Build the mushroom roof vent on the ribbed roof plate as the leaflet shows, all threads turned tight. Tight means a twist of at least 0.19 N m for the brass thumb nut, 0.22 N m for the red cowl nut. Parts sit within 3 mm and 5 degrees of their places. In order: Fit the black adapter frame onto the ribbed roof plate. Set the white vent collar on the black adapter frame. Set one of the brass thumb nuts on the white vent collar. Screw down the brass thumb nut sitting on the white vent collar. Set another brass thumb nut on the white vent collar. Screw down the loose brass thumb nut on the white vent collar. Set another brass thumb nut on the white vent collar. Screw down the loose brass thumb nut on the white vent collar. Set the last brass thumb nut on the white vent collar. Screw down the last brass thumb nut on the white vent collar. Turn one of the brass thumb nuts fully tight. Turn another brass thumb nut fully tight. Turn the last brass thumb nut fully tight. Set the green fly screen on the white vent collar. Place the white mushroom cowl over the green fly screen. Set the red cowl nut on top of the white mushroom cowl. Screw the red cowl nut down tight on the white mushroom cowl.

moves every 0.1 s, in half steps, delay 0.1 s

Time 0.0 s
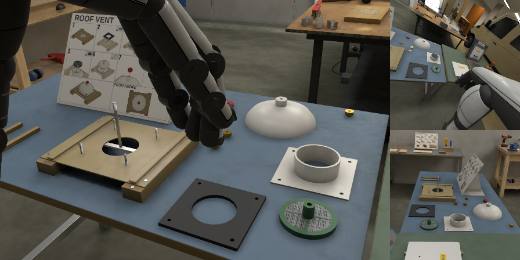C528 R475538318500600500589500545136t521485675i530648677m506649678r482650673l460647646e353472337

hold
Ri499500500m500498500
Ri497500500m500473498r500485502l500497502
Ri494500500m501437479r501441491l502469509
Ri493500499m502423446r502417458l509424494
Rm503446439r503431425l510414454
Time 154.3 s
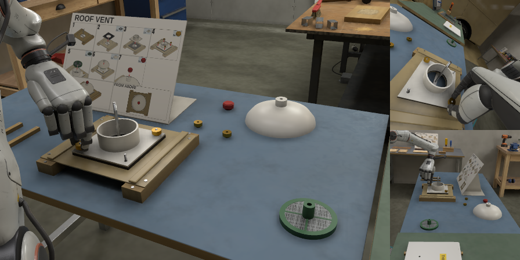C528 R425615457500600501571501429008t522546676i522587679m509563599r486559588l469558579e423520381

Rt498497500i502503500
Rt490500500i509500500
Rt484505500i515496500
Rt483508500i515492500
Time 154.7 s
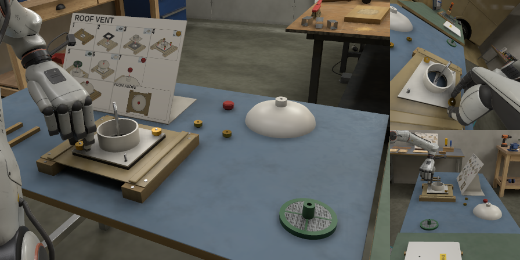C528 R425615457500600501571501429012t516543676i528590679m509563599r486559588l469558579e423520381

Rt491509499i508492499
Rt501511499i500490498
Rt509512498i494488496
Rt510512498i493487496
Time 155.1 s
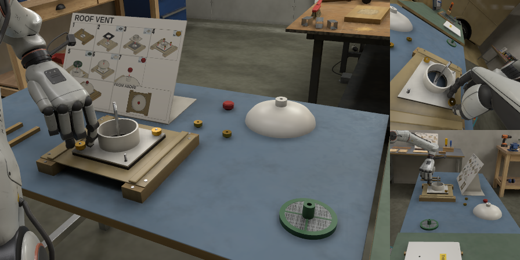C528 R425615457500600501571501429000t505554676i539580678m509563599r486559588l469558579e423520381

Rt511507499i494491497
Rt512507499
Rt513507498i495491496
Rt514508497i494491496
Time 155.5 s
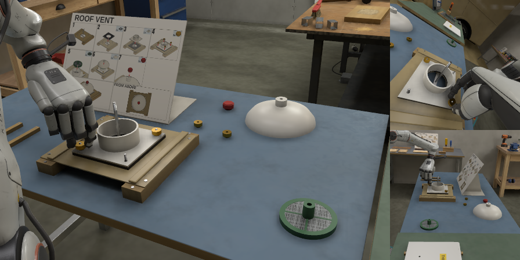C528 R425615457500600501571501429000t507553676i535581678m509563599r486559588l469558579e423520381

Rt515509497i493491496
Rt515509497i493490496
Rt515511497i494489496
Rt514512496i496488496
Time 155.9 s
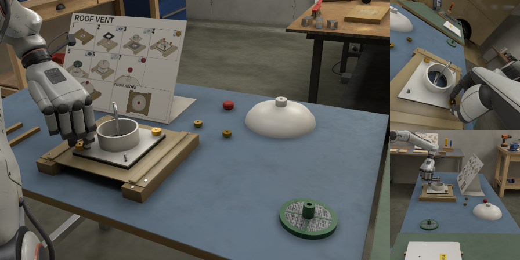C528 R425615457500600501571501429004t514549676i527585678m509563599r486559588l469558579e423520381

hold
Rt507497500i498502500
Rt505495500i498505500
Rt503495500i499505499
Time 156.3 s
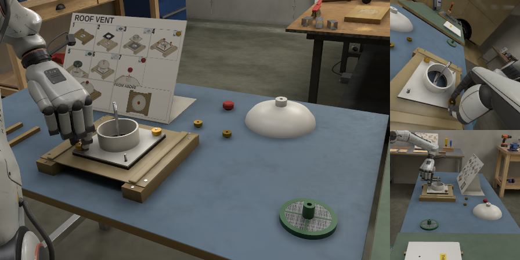C528 R425614457500600501571501429008t521546676i523587679m509563599r486559588l469558579e423520381

Rt494498500i506502499
Rt486502500i513498500
Rt483507500i516493500
Rt488509500i511491500
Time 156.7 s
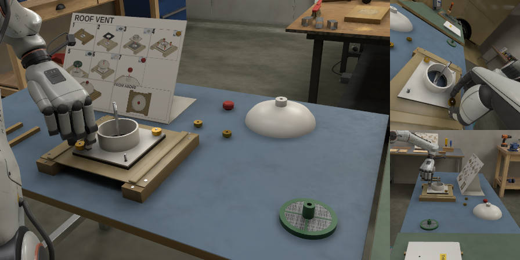C528 R425615457500600501571501429011t512544676i532589678m509563599r486559588l469558579e423520381

Rt497510500i503491499
Rt506512499i496489498
Rt510513498i493487496
Rt511507499i494491497
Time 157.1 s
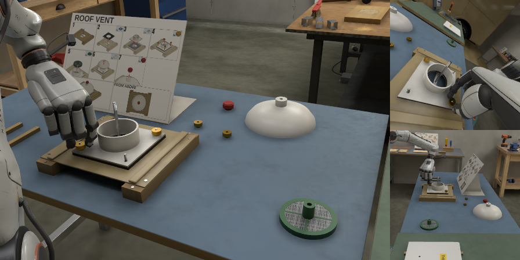C528 R425615457500600501571501429000t506554676i537579678m509563599r486559588l469558579e423520381

Rt511507499i495492497
Rt512507499i495492497
Rt513507498i494492496
Rt515507497i493492496
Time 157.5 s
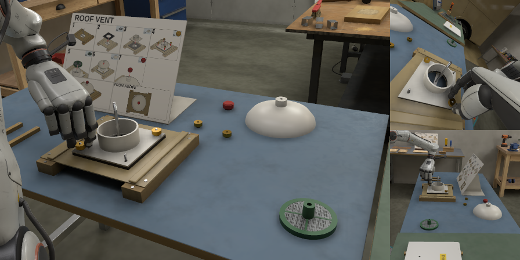C528 R425615457500600501571501429000t507553676i534580678m509563599r486559588l469558579e423520381

Rt516508497i493491496
Rt517510497i494490496
Rt516511497i495488496
Ri497488496
